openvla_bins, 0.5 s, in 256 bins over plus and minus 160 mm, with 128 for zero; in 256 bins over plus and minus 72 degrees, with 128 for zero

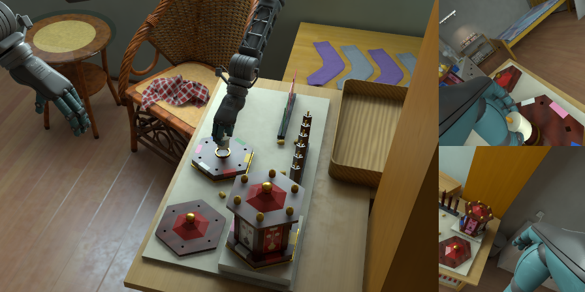R -326 -62 1063, 1 74 68, 90 29 -32, 96, tips 15 -12 123, 21 106 124, 4 106 125, -13 107 122. L 11 -27 1574, -2 77 63, 42 -57 71, 30, tips 15 -22 124, 24 -67 125, 6 -68 125, -10 -42 56. Base. Camera 1165, -1 -73 -68

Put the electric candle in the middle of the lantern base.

128 128 128 128 128 128 255 128 128 128 128 128 128 128 128 128 128 128 128 127 143 142 128 128 128 42 128 128 128 128 128 128 128 128 128 128 128 128 128 128 128
